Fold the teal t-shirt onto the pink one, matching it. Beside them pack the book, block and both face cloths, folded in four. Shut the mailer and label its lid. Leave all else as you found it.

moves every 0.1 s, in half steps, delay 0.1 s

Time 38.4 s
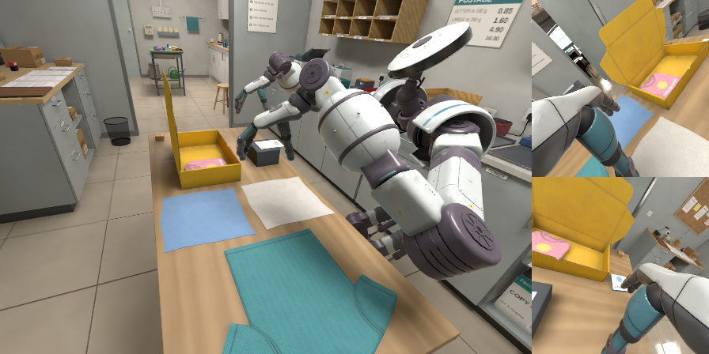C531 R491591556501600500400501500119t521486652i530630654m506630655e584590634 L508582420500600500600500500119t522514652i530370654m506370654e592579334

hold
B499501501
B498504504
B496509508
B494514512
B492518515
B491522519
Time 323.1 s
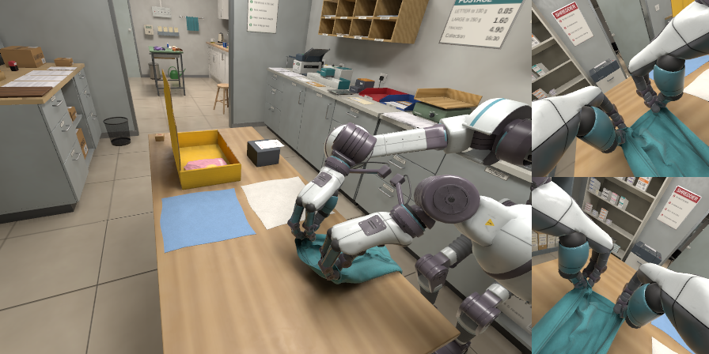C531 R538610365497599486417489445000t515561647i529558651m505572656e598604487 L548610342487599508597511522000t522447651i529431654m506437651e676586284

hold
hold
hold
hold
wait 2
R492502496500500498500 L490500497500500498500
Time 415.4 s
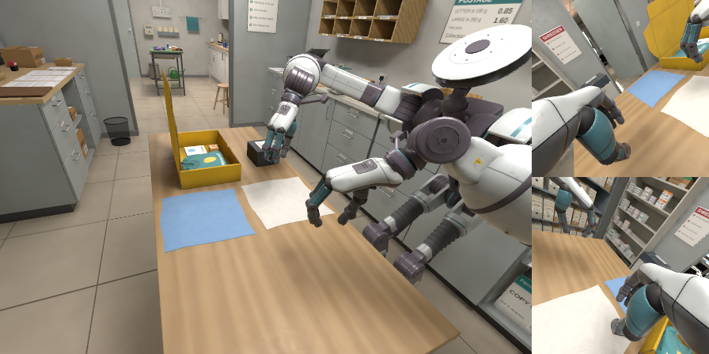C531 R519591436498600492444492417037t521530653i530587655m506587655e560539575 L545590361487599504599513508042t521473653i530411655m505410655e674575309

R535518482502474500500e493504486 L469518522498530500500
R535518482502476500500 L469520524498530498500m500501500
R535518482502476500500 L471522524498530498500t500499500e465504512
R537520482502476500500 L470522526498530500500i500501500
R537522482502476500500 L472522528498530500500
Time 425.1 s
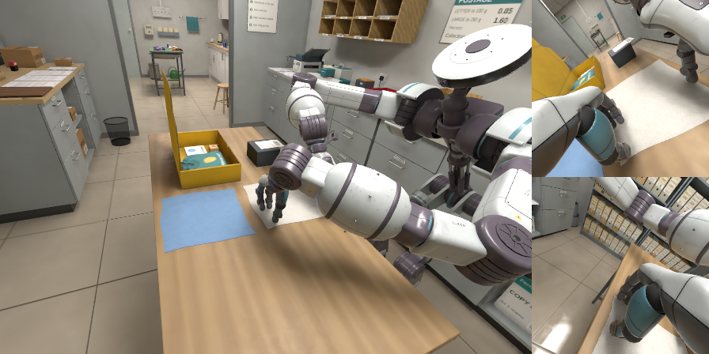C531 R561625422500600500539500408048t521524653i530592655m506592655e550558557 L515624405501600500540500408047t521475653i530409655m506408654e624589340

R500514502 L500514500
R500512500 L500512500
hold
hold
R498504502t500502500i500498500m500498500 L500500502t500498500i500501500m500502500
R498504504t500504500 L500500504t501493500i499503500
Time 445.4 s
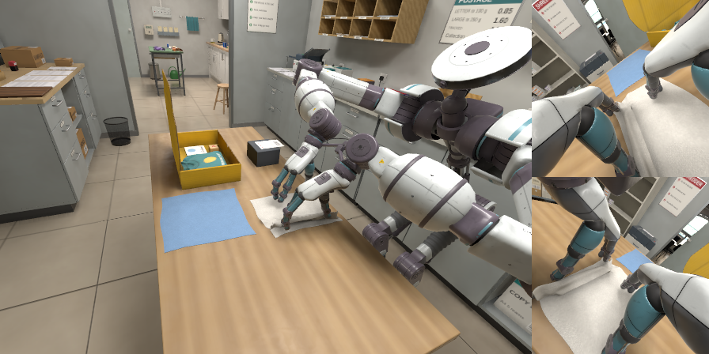C531 R536622431498600499420498440119t521486652i530628654m506630655e553544562 L542622397499600500595502531119t522514652i530372654m506370655e646586322

L500502500500500500500
hold
R500502500 L500502500
L500502502
hold
hold
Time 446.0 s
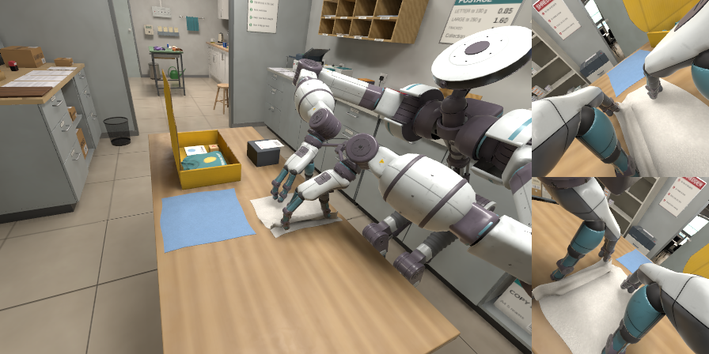C531 R536622431498600499420498440119t521486652i530628654m506630655e553544562 L542622397498600500595502531119t522514652i530372654m506370655e646586321

hold
R502504498500496500500 L502506494500496500500
R502508494500492500500 L505512488500494500500
R502510492500490500500 L505514488500492500500
R502510492500490500500 L502512492500492500500
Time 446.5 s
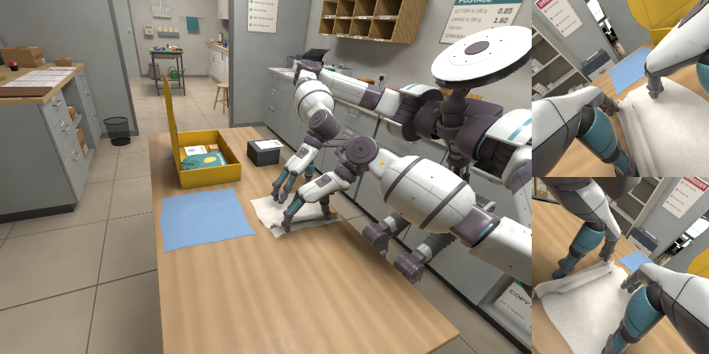C531 R536623430498600499423498437119t521486652i530628654m506630655e553545562 L542624395498600499594502534119t522514652i530372654m506370655e647587321

R502508496500492500500 L502510496500492500500
R500508498500492500500 L500508500500494500500
R500508500 L498506506500496500500e496496504
R500508500 L497506510
R500506500 L495504510
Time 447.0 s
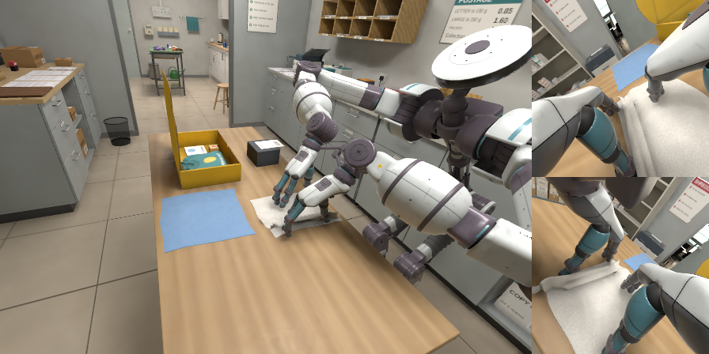C531 R536625429498600499427498432119t521486652i530628654m506630655e553546562 L543626395498600500592502539119t522514652i530372654m506370655e647588322

R502510500 L496508508
R500508500 L498506506
R500508500 L500508502
hold
hold
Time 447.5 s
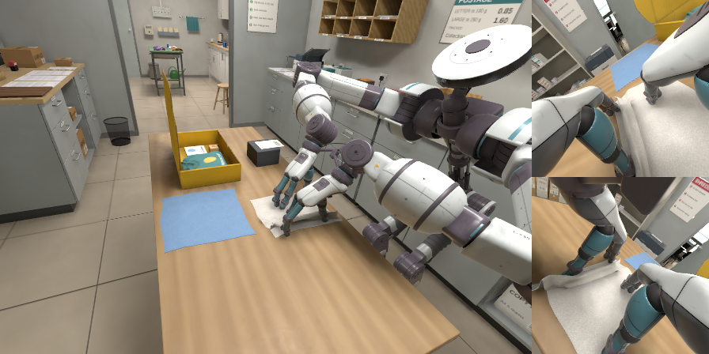C531 R536627429498600499427498432119t521486652i530628654m506630655e553547562 L542627397499600500592501540119t521514652i530372654m506370655e645588323

hold
L502504492
L507504482
L511504477
Rt500501500 L511504477
L509504476t499499500
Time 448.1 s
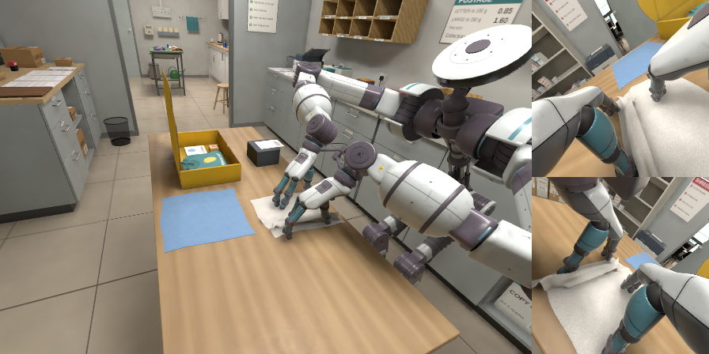C531 R536627429499600499427498432119t521486652i530628654m506630655e553547561 L544627393499600500592501540119t522515651i530372654m506370655e648589321

L509504476
Rt501501501 L509504476
L509504476t498498500
L509504476e523492487
L509504476t499500499
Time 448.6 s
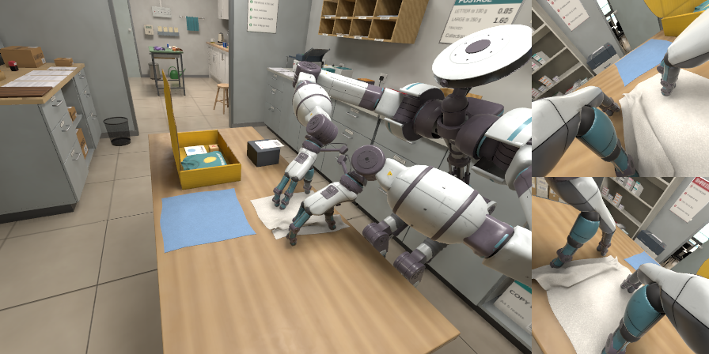C531 R536627429499600499427498432119t521486652i530628654m506630655e553547561 L546627388499600500592501540119t521515651i530372654m506369655e654589318

L509504476t499502499
L509504478t499504498
L507502484
Lm499501500
Lt501498502
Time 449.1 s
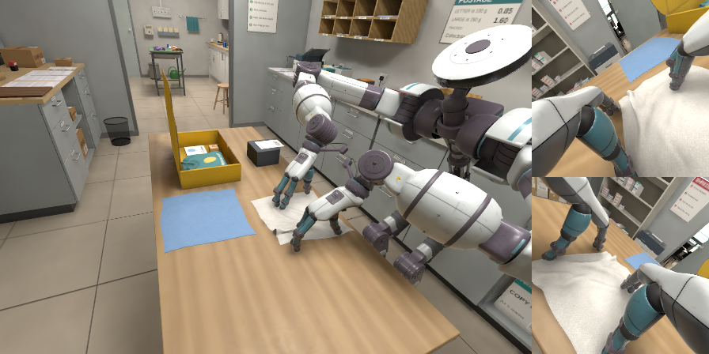C531 R536627429499600499427498432119t521486652i530628654m506630655e553547561 L548627383498600499592502539119t520518649i530372654m506369654e659587316

Lt501496503
hold
Lt501497502
Lt501497501
Lt501497501
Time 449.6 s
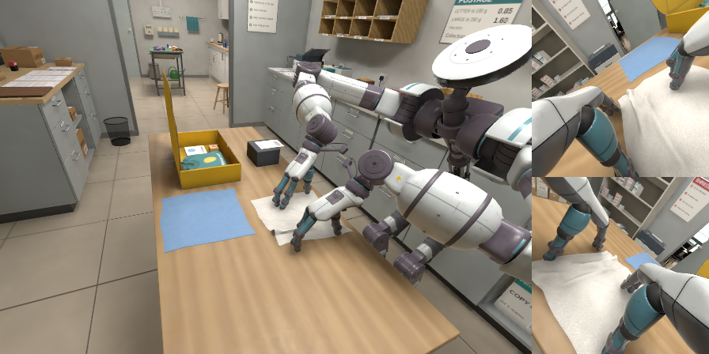C531 R536627429499600499427498432119t521486652i530628654m506630655e553547561 L548627383499600500592501540119t521516651i530372654m505369654e659587316

R498494500498502500500t501501500 L498494502t501497501m500501500
R496480502498508500500 L498478506500502500500t501497501
R490476503500516500500 L495474514500504500500
R482484503500524500500t499499500 L497484526500506500500t500501499
R474496503500530500500t499499500 L494498532500506500500t500502499
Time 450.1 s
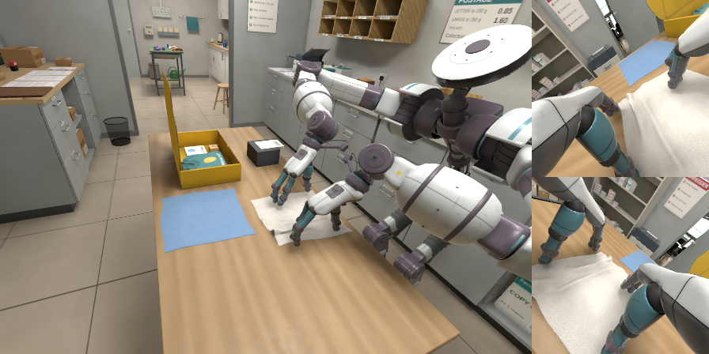C531 R535624430499600499421498438119t522487652i530628654m506630655e553546561 L547623385499600500593501538119t522512652i530372654m505370654e657586316

R472502502500530500500e495490478 L492502532500504500500
R478510501500522502500e495494480 L493510524500504500500e486502507
R488522501502510502500 L497524514e496500506
R496522500 L498520504
R502518500500500500500 L502518502
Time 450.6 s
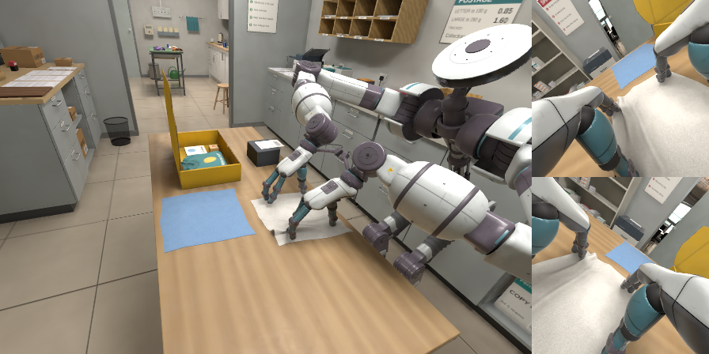C531 R529626430498600499411498454119t522486652i530628654m506630655e551545557 L546626391499600500594501534119t522514652i530372654m505370654e653587318

hold
Lt499500500m500499500
hold
hold
hold
Lm501500500
Lt500499500m501500501
Rt501501500
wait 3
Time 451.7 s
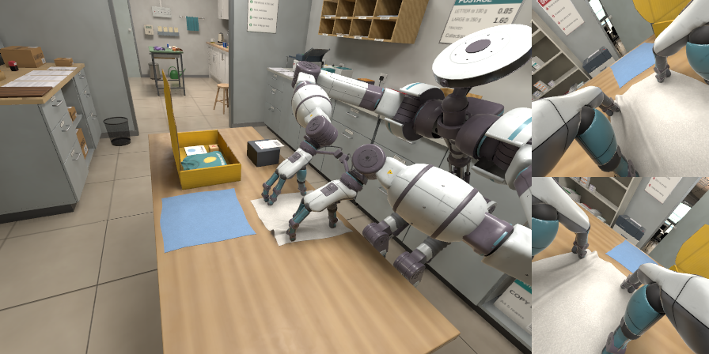C531 R530627430498600499411498454119t521486651i530628654m506630655e551547557 L546627392498600499594502534119t521513651i530372654m506370655e653588319

Lt501500500
Lt501499500
Rt501499499 Lt501497501
Rt501497499 Lt501495501
Rt501496498
Rt500496498 Lm500500499
hold
Rt499502502 Lt500499500
Rt500504503m500499500 L500502498500498500500
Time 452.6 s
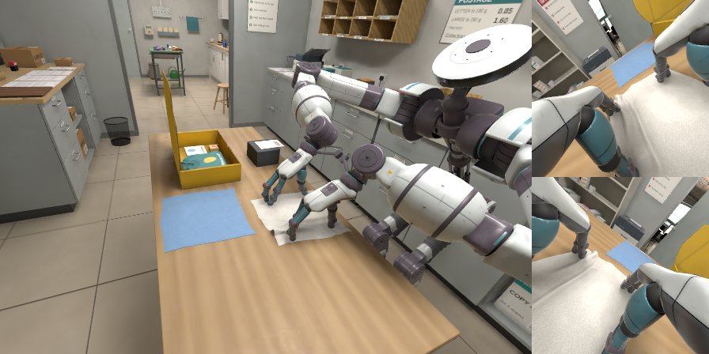C531 R530627430498600499411498454119t522482649i530628654m506631654e551547557 L546627392499600500594501534118t522509652i530372654m506369654e653588319

L500504492500494500500
Rt500503501 L503504488500492500500
Rt500503501 L505504484500492500500m499500501
R498504500t500504501 L505504486500492500500t499500500
L505504490m499501501
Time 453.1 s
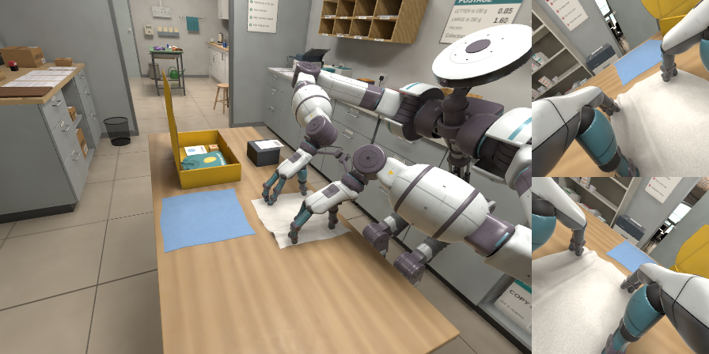C531 R530627430498600499411498454119t521484651i530628654m506630654e551547557 L547627390499600500592501539118t523509652i530372654m506369654e654588318

hold
Rt500503501
Rt500503501 Lt499499500
Lm500502500
Rt500506501i500499500m500496500 Lt498496501i500501500m500508500
R500504500 L500504500t498497500m500506500
R502504502t500506502i500501500 L502504500t498496501i500501500m500508500
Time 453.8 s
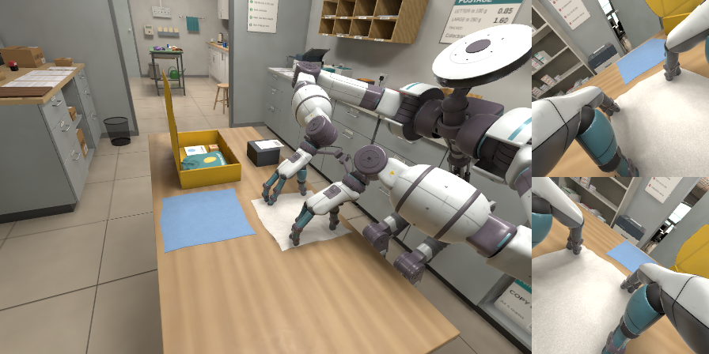C531 R530627430498600499411498454119t521486651i530628654m506630654e551547557 L548627389499600500591502541118t522509652i530372654m506369654e654588318

R504504502t500503501i500501499m500496500 L504504502t499496502i500499500m500505501
R504504502t500507503i500501500m500497501 L506504502t499496503i500499499m500507501
R504504502t500520504i500491502m500493501 L506506502t499496502i500497498
R504506502t501534504i499483503m500489501 L506508502t500497501i500497499m500502500
R504508502t502540502i499480502m500487500 L506508502t501488501i500505502m500503500
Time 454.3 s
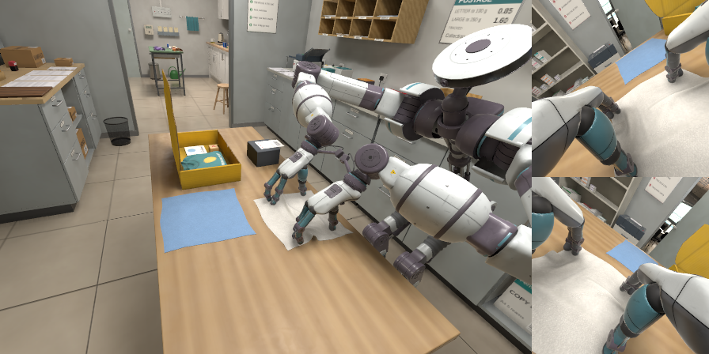C531 R531627431499600499411499454111t521492653i530622656m506625655e551547557 L548627389499600500591501541105t521503654i530377655m506379655e654588318

R502510502t502532499i500485500m500490500 L504508500498500502500t501475500i500517504m500507500
R500512502t502524497i500492499m500493500 L502510500t502463498i499525504m500511500
R498514502t502521494i500494497m500484498 L502510500t502467497i499520502m500510500
R500512502t501510496i500500497m500488499 L502512500t502475495i500515498m500510499
R502512504t500495499i501502496m500495500 L502512500t502478492i500518495m500520497
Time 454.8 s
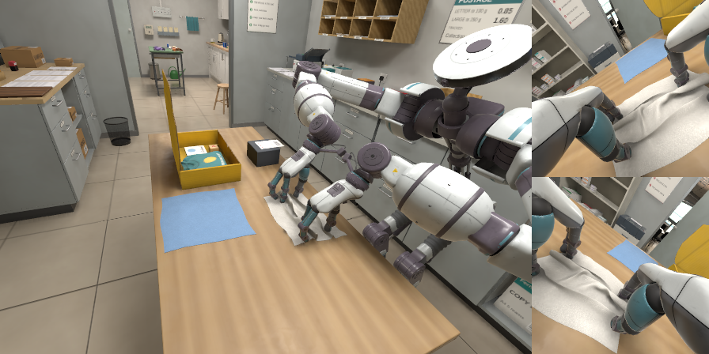C531 R532626431499600499411498454041t522537654i529592660m506605655e552547558 L550626390499600500591501541055t522469654i529398659m506391655e655588318

R506510504t499489501i501495497m500490501 L506510502t501491495i500514496m500514498
R506508504t499488501i501494498 L506508504t500507501i501505498m500505500
R506508502t499485501i500499499m500496500 L506506504t498522505i501497500m500500502
R504508502t499485502i500501500m500501500 Lt498521505
R504508504t499485501i500503500 L504506502t499515502i500497500
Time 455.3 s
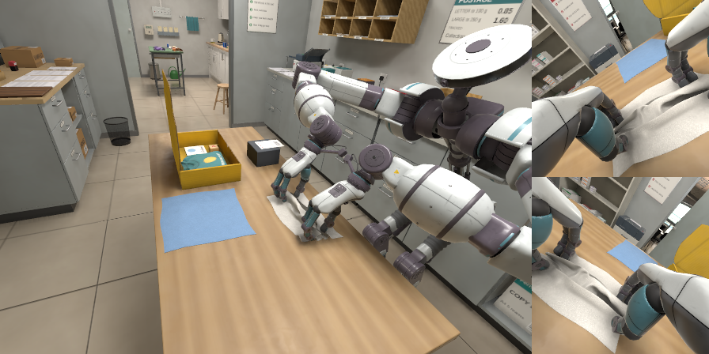C531 R533627432498600499411498454037t522532652i530589655m506590655e552547559 L551627390498600499591503541034t523462651i529410655m506406654e656588317

R504508504i500501500m500499500 L506508502t499512502i500499500m500501500
R506508504t500486501i500503500m500502500 L506508502t500513501i500499500m500499500
R506508502t500490501i500501500m500502500 L506508502t500510501m500501500
R504508502t501489500i500503500m500504500 L506510502t500512501i500498500m500498500
R504510502t501492500i500501500m500502500 L506510502t500508501i500499500m500499500
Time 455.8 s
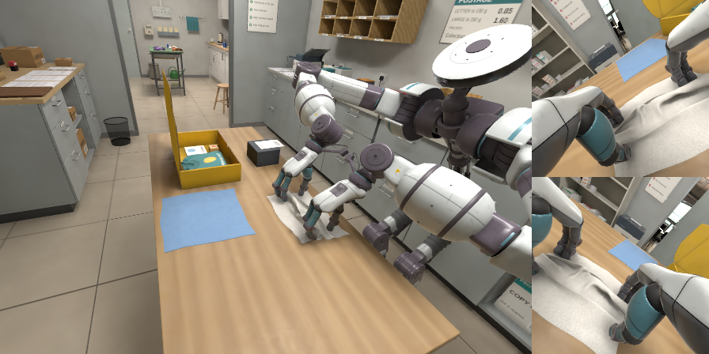C531 R535627433499600499411499454054t520519653i530593655m506593655e552547559 L553627391499600499591502541049t521477653i530407655m506407655e656588317

R506508504t501491500i500504500m500504500 L506510502t500511500i500497500m500497500
R506508504t502493500i500504500 L506510502t501512500i500495500m500496500
R504508502 Li500496500
Rt501497500 Lt501507500
Rt501501501i500498500m500499500 Lt500504500
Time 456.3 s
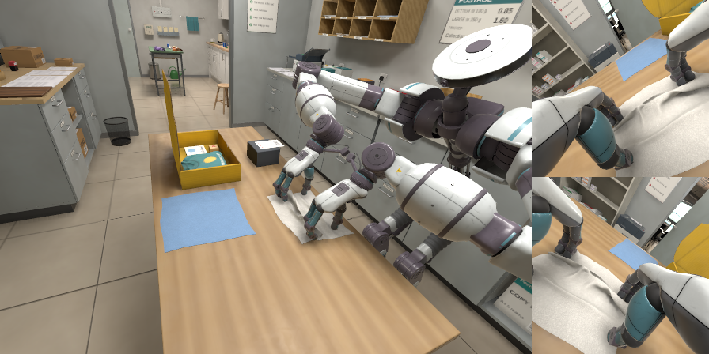C531 R536627434499600499411499454066t521511653i530598655m506598655e552547560 L554627391499600499591501541065t521487653i530402655m506403655e656588317

Rt501510500i500494499m500497499 Lt500495500i500503500m500502500
Rt501518499i500490499m500494499 Lt501487499i500507499m500504499
Rt501521498i500490499m500494499 Lt501480498i500511498m500506498
Ri500492499m500494499 Lt501479498i500510499m500506499
Rm500494500 Lt501488499m500505500
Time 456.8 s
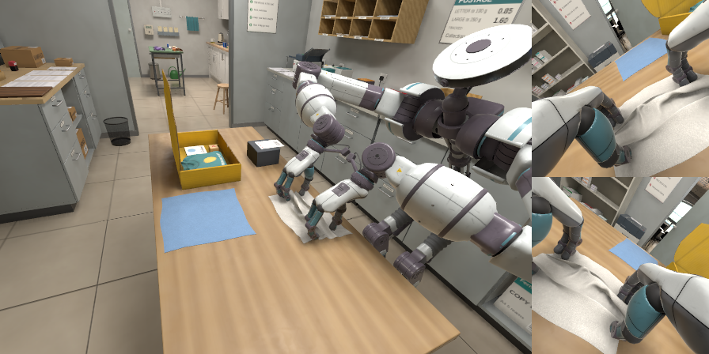C531 R536627434499600500411499454041t521528652i530587654m506592654e552547560 L554627391499600499591501541045t522475652i530411653m506407653e656589317

Rt500501500i500498500 Lt500497500m500504500
L500506500i500502500m500504500
Rt500499501i500500501m500498500 Lt500501501
Rt500498501 Lt500502501i500500501m500502501
Lt500503501m500502501
Rm500499501
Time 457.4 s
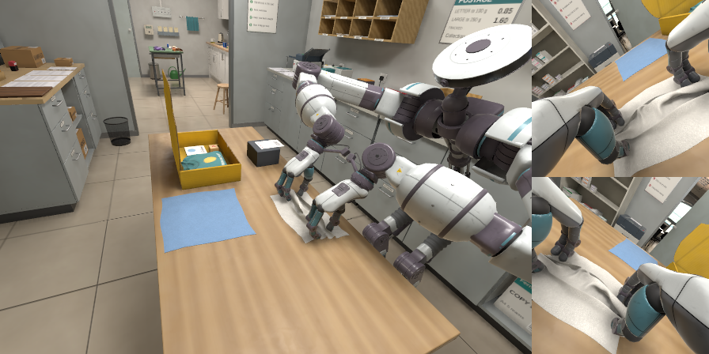C531 R536627434499600499411499454034t521531652i530584654m506586654e552547560 L554627391499600499591502541033t522468652i530416654m506414654e656589317

Li500501500m500502500
Rt500497501m500499500
Rt500498501m500499500
Rt500497501i500501500m500501500 L498508498t500504501i500499500m500499500
R496508498t500492501i500508501m500507501 L496508498t500509501i500492500m500493500
R494508498t500495500i500505500m500504500 L496508498t499505501i500495500m500495500
R492508498t500492501i500507500m500507500 L494508498t499508501i500493500m500493500
R494508498t500496501i500502500m500502500 L494508498t499505501i500498500m500498500e500496498
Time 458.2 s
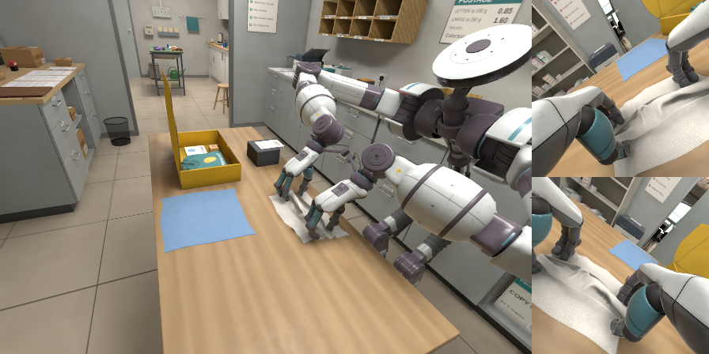C531 R536627434499600499411498454039t521529653i530589655m506589655e552547560 L554627391499600499591502541038t522470652i530412654m506412654e656589317

R494508498t500493501i500504500m500505500 L494508496t499509501i500495500m500495500
R494508498i500502500m500502500e500494496 L496508496i500498500m500498500
R492508496t500490500i500505500m500505500e498498492 L494508496t499511500i500495500m500496500
Rt499493500i500501500m500501500 Lt500508500i500499500m500499500
R494508498t500490500i500504500m500504500 L494508498t500511500i500496500m500496500
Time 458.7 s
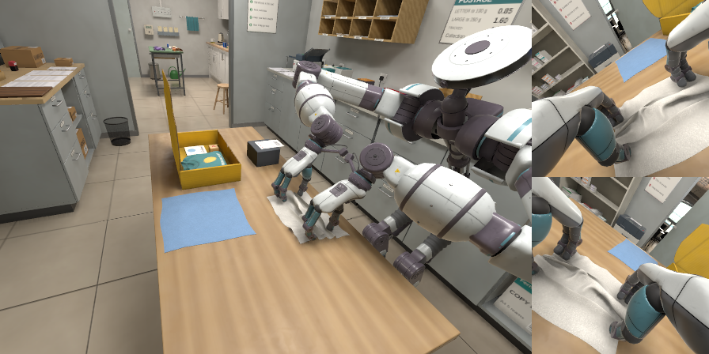C531 R534627433499600500411499454052t521522653i530595654m506595655e552547559 L552627390499600499591501541052t521478653i530405654m506405654e656587317

R494508500t500494500i500502500m500502500 L496508498t500504500i500498500m500498500
R492508498t500490500i500505500m500505500 L494508498t500508500i500495500m500495500
R492508498t500494501i500502500m500502500 L494508498t500505500i500497500m500497500
R494506498t500491501i500505500m500505500 L494506498t501508500i500495500m500495500
R494506500t500494500i500503500m500503500 L494506498t501505500i500498500m500497500
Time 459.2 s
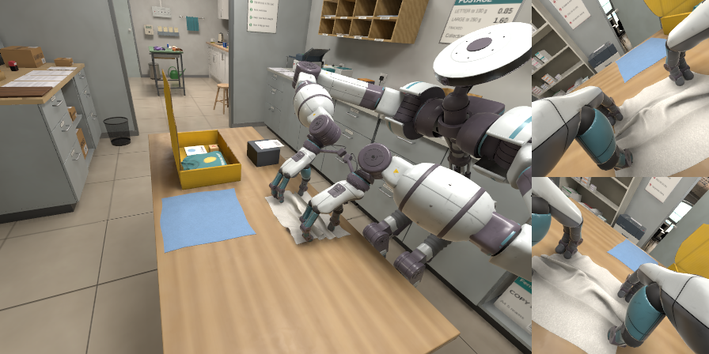C531 R533627432499600499411499454066t521514653i530600654m506600655e552547558 L551627390499600499591501541066t521486653i530400654m506400654e656587318

R494508500t500492500i500505500m500505500 L494506498500500502500t501508500i500495500m500495500
R494508498 L494506498t500505500i500497500m500497500
R494506498t500492500i500506500m500506500 L494506498t501507500i500495500m500495500
R494506498t500494500i500503500m500503500 L494506498t500504500i500498500m500497500
R494506500t501492499i500505500m500505500 L496506498t501506500i500495500m500493500
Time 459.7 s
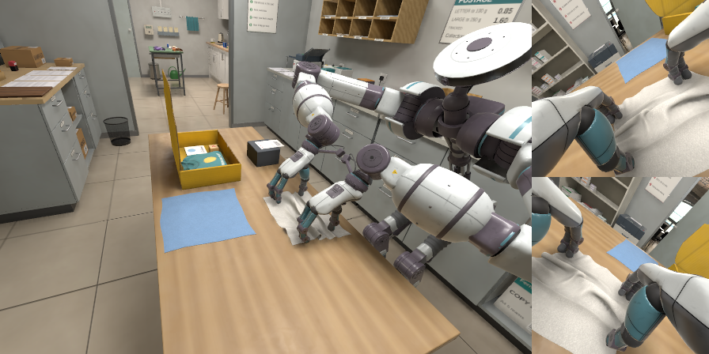C531 R532627431499600500411499454078t521507653i530605655m506605655e551547558 L550627389499600500591501541077t521493653i530395654m506395654e655587318

R494506498i500504500m500505500 L496506498t501503500i500497500m500496500
R494506498t501492499i500507500m500509500 L494506498t501506500i500495500m500493500
R494506498t501496500i500504500 L494506498t500503501i500498500m500496501
R494504498t501494500i499505500m500509500 L494506498t500506500i500495500m501493500
R494504498t500493500i499507500m500511500 Lt500508500i500493500m501490500
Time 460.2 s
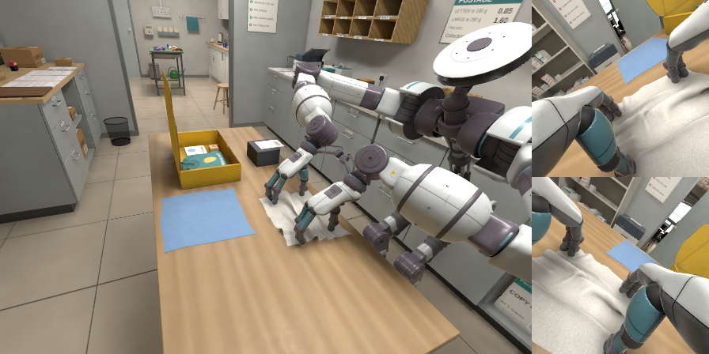C531 R530627431499600499411498454098t522496653i530615655m506615654e551547557 L548627388499600500591501541092t522499653i530388654m506386654e655587318

Rt500490499i500509500m500514499 Lt500512499i500490500m501487500
Rt500489497i500510499m500515499 Lt500513497i500490500m500485499
R500504500t501490496i500508499m500511499 Lt501512496m500485499
Rm500501500 L500504500i500494499m499488499
Rt501498499m500496501
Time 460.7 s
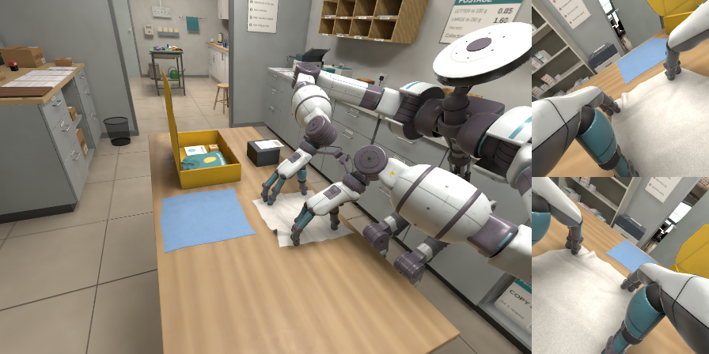C531 R530627431499600499411499454119t522482650i530629654m506635654e551548557 L548627388499600500591501541119t522515651i530374654m506367654e655587318

Rt501504502m500494501 Lt500497502i500497499m499498500
Rt501506503m500495501 Lt499495503i500499500m500502500
Rt500505502m500495501 Lm500505500
Rt498505502 Lt499496501m500507501
Rt497505501 Lm500506501
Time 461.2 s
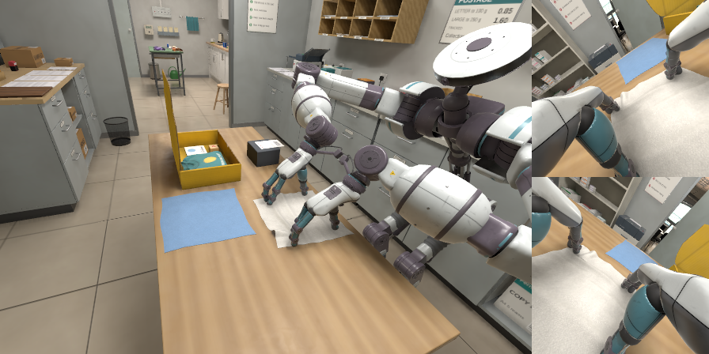C531 R530627431498600499411498454119t523483651i530630653m506630654e551548557 L548627388499600500591502541119t522516651i530370653m506363653e655587318

Lt500497501m500504501
Rt498504501 Lm500503501
Rm501499500
Lm500503500
Rm501500500 Lt499498500
hold
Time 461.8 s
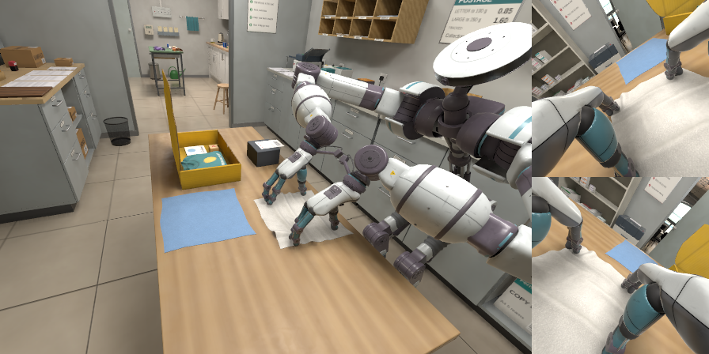C531 R530627431498600499411498454119t521487652i530630653m506629655e551548557 L548627388498600499591502541119t522514652i530370653m506369655e655587318

Rm500501500 Lt499497500
Rt499501500
hold
Rt500501500m499501500 Lt500498501
Lt500497501m500500501
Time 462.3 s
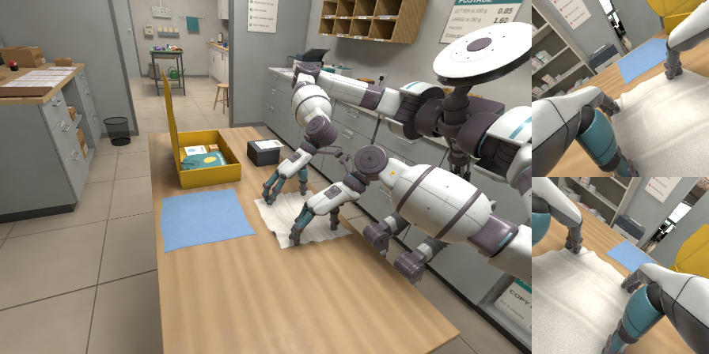C531 R530627431499600499411498454119t521487652i530630653m506629655e551547557 L548627388498600499591502541119t521512652i530370653m506371654e655587318

Rt500501500
Lt500497500
hold
hold
R498492500500502500500 L498492500m500499500
R498482500 L498482500500502500500
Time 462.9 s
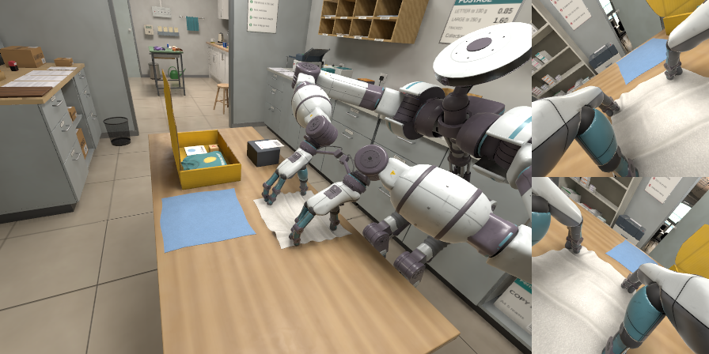C531 R530627431499600499411498454119t521487651i530630653m506630655e551548557 L548627388498600499591502541119t522509652i530370653m506370655e655587318

R500478500500502500500t500499500 L500478500500504500500t500502500
R502482500502502498500t500502501i500497501m500497500 L502482500t500500501i500505501m500504499
R500488500 L500490502t500502501i500503501m500503499
R498496498500500500500t500505502i500496501m500499500 L498496502500502500500t500498501i500503501m500501500
Ri500496501m500497500 Li500503500m500502500
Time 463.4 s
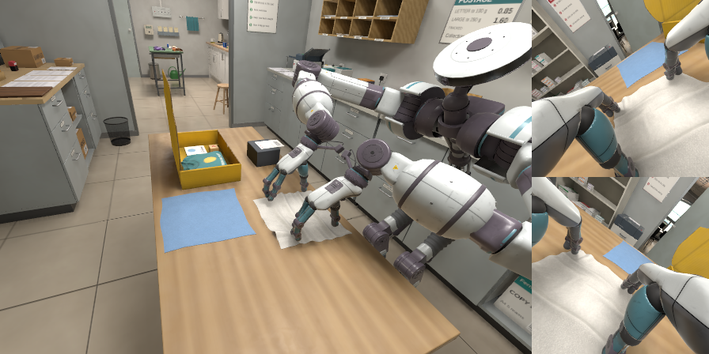C531 R530623431499600500410499456118t521489652i530627654m506628655e551546557 L548623388498600499592502539118t522511653i530373654m506373654e655586318

R500498500t500507502m500499500 L498498502t500493501i500504501
Rt500518503i500491503m500495501 Lt500482503i499510502m500507500
R502498500t500501500i500498500m500498500 L500498502500502500500t500498500i500502500m500502500
R502500498t500497498i500499499m500496500 L500500502t500501499i500501499m500504500
R502500498t500495497i500500498m500495499 L498500502t500503498i500499498m500505500
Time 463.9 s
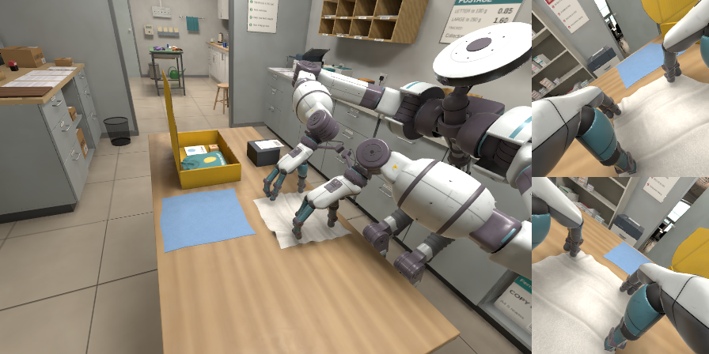C531 R530623431499600500410499456102t521499655i530620656m506624655e551546557 L547622389498600499592502538101t522500654i530381656m506378654e654586318

Rt500500499i500498499 L498500502t500499499i500502499
R502498500t500504500i500496500m500495500 Lt500496500i500504500m500505500
R502498498t500506500i500495500m500494500 L500498502500502498500t500495500i500506500m500505500
Ri500495500 Lt500495500i500506500m500505500
R502500498t500504500i500495500m500495500 L498500502t499495500i500505500m500505500
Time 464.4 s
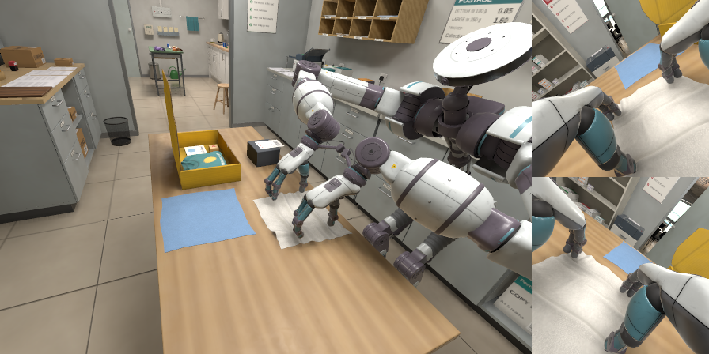C531 R530622430499600500410499456093t521502653i530615655m506615654e551545557 L547622389499600499593501537091t522497653i530386654m506386654e654585318

Rt500505500i500495500m500495500 L498502502t499495500i500506500m500505500
Rt500505500i500495500m500495500 L498500502500502500500t500495500i500506500m500505500
R502500498t500505500i500495500m500495500 L500500502t500496500i500506500m500505500
Rt500504500i500495500m500495500 L500500502t500496500i500505500m500505500
Rt500504500i500495500m500495500 L498500502t500496500i500505500m500505500
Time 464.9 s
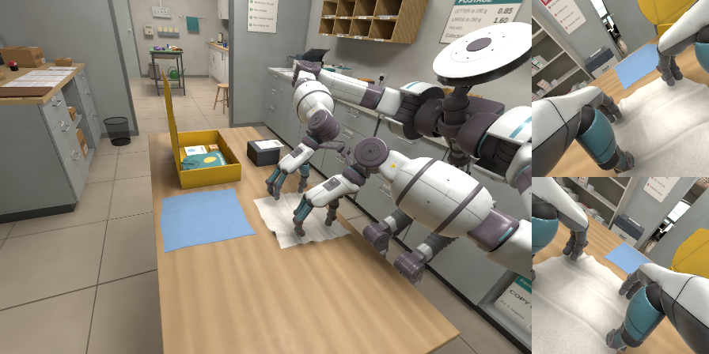C531 R531622430499600500410499456078t521509653i529607655m506608654e551545557 L547622390499600499593501536076t521490653i530395654m506394654e653585318

R502500500t500504500i500495500m500495500 L498500502500502500500t500496500i500504500m500505500
Rt500504500i500495500m500495500 Lt500496500i500504500m500505500
Rt500504500i500495500m500495500 Lt500496500i500504500m500505500
Rt500506500i500495500m500495500 Lt500496500i500505500m500505500
R500500498t500504500i500495500m500495500 L500500502500502500500t500496500i500505500m500505500
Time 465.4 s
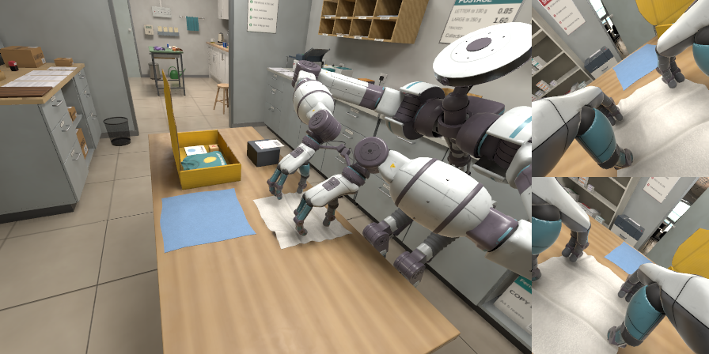C531 R531622430499600500410499456064t521515653i529599655m506600654e551545556 L546622390499600499594501535062t521484653i529402654m506402654e653585319

Rt500504500i500495500m500495500 Lt500496500i500504500m500504500
R500504500t500504500m500496500 L500504500t500496500
R500508500t500504500i500497500m500497500 L500508500t500496500i500502500m500502500
R500514500t500504500e500498500 L500514500t500498500
R500518500t500505500i500496500m500498500 L498518500t501490499i500507499m500504499e504502498
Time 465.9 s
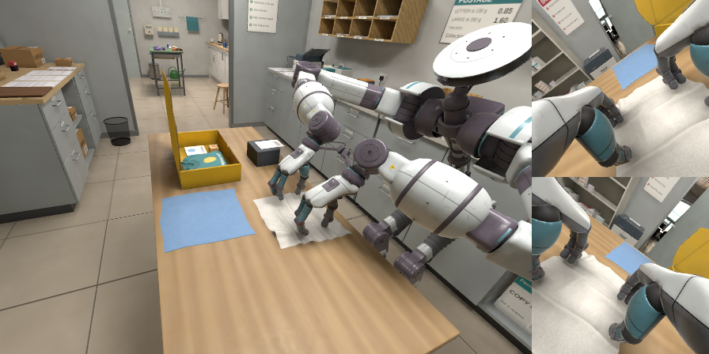C531 R531623430499600500410499456052t521521653i529593655m506593654e551546556 L546623390499600499594501535052t521479653i529407654m506407654e653586319

R500522500t501516498i500489498m500494499e498510498 L500522498t500499500i500501500m500501500e504492500
R500516498t500501500i501500500m500499500 L498516500t500498500i500501500m500501500e504498500
R502520502t500497500 L502518500t499502501i500498501e504514500
Lt500501500
Rt499494501
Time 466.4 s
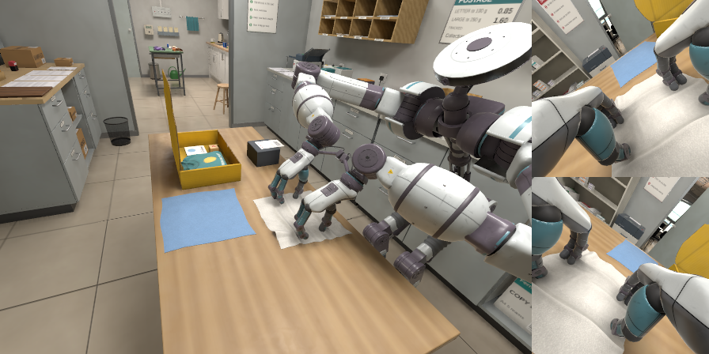C531 R531627429499600499410499456041t522529652i530590654m506591654e551547555 L546627390499600500594501534045t521474653i529409655m506409654e654587319

Rt499494501
Rt499493501 Lt500502501
Rt499495501 Li501501500
Rt500498501 L500508500500500500500t500501500
R502508502t501508499i499494499m500497500 Lt501491499i500508499m500503500
Rt502521495i499486497m500493498 L502508500t502478495i499516496m500507498
R502508502t503534490i499478494m500488497 Lt503465490i499523494m500512497
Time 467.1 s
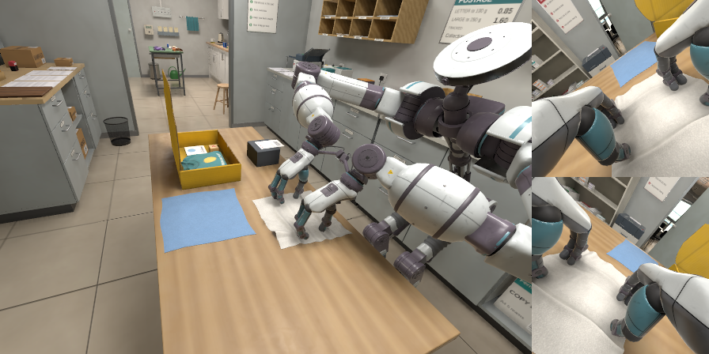C531 R531627430499600500410499456038t522530653i530587654m506589654e551547555 L547627391500600500594500534039t521472653i530414654m506411654e654587319

R502506502t503532489i500480494m500488497 L500506500t503467489i500520494m500512497
Ri500486496m500490498 L502502502t502481493i500514496m500510498
R502500502t501510497i500490498m500493499 Lt502487495i500512496m500507499
R502500502t501505499i500491498m500496500 L504500502t501491497i500511497m500504500
R502500500t501506498i500490497m500497500 Lt501491497m500503501
